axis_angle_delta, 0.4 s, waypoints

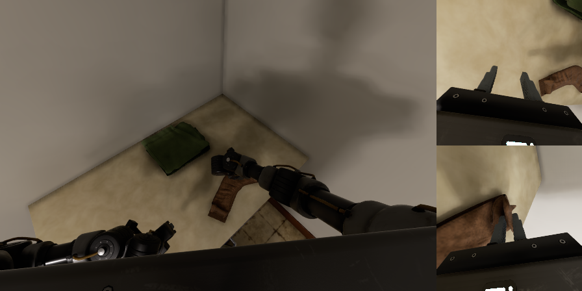R 500 -206 843, 11 -78 -62, 9 -61 79, 15. L 255 179 911, 38 0 -93, 53 -82 22, 51. Base. Head -5 55. Camera 122 -6 1629, 57 -5 -82, -9 -100 0

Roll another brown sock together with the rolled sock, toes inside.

right position: -0.5 2.6 1.7; rotation: 0.99 0.13 0.01 5.3; gripper: 2.9
left position: 0.0 0.0 0.0
base: 0.0 0.0 0.0
